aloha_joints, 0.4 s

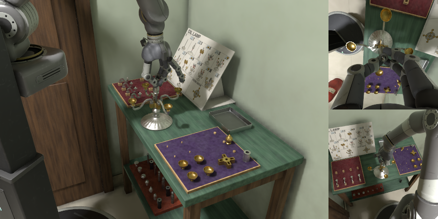R joints 59 34 24 123 -31 28 8, 433 -271 200, 9 1 -100, 84 -53 7, 0, tips 0 -11 175, 30 7 177, 0 8 177, -30 95 176. Torso joints 915. Base. Camera -516 -772 712, 77 38 -51, 44 -90 -1
[1.035, 0.587, 0.423, 2.143, -0.549, 0.486, 0.139, 0.00, 0.000, -0.011, 0.175, 0.030, 0.007, 0.177, 0.000, 0.008, 0.177, -0.030, 0.095, 0.176, 0.915, 0.000, 0.000, 0.000]

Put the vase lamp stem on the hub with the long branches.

[1.003, 0.602, 0.389, 2.149, -0.554, 0.445, 0.187, 0.00, 0.000, -0.004, 0.172, 0.030, 0.001, 0.174, 0.000, 0.002, 0.175, -0.030, 0.095, 0.177, 0.915, 0.000, 0.000, 0.000]
